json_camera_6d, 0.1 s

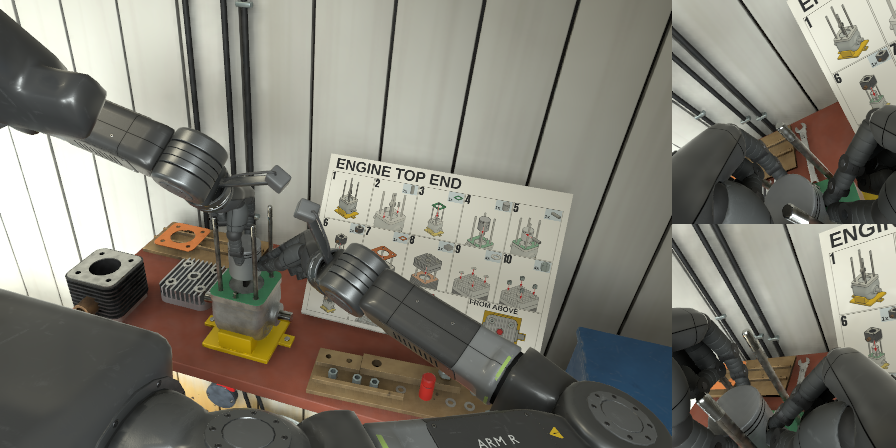R -111 60 795, -83 27 48, 32 -47 82, 0, tips 14 38 124, 17 49 125, 6 44 69, -10 41 61, -21 40 55. L -146 31 792, 2 82 57, -9 57 -82, 31, tips 15 -13 124, 15 -74 125, 6 -45 63, -10 -43 56, -22 -42 51. Base. Camera 633, 5 -85 -52
{"right": {"position": [-0.111, 0.060, 0.795], "rotation": [-0.451, -0.838, -0.309, 0.321, -0.475, 0.820], "gripper": 0.000, "thumb": [0.014, 0.038, 0.124], "index": [0.017, 0.049, 0.125], "middle": [0.006, 0.044, 0.069], "ring": [-0.010, 0.041, 0.061], "little": [-0.021, 0.040, 0.055]}, "left": {"position": [-0.146, 0.031, 0.792], "rotation": [0.996, 0.033, -0.084, -0.087, 0.571, -0.816], "gripper": 0.031, "thumb": [0.015, -0.013, 0.124], "index": [0.015, -0.074, 0.125], "middle": [0.006, -0.045, 0.063], "ring": [-0.010, -0.043, 0.056], "little": [-0.022, -0.042, 0.051]}, "base": [0.000, 0.000, 0.000]}

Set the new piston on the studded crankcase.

{"right": {"position": [-0.111, 0.060, 0.795], "rotation": [-0.451, -0.837, -0.309, 0.320, -0.475, 0.820], "gripper": 0.000, "thumb": [0.015, 0.044, 0.123], "index": [0.019, 0.046, 0.124], "middle": [0.006, 0.044, 0.070], "ring": [-0.010, 0.041, 0.062], "little": [-0.021, 0.040, 0.056]}, "left": {"position": [-0.145, 0.031, 0.791], "rotation": [0.996, 0.032, -0.084, -0.087, 0.571, -0.816], "gripper": 0.016, "thumb": [0.016, -0.028, 0.123], "index": [0.016, -0.061, 0.123], "middle": [0.006, -0.045, 0.063], "ring": [-0.011, -0.043, 0.056], "little": [-0.021, -0.042, 0.052]}, "base": [0.000, 0.000, 0.000]}
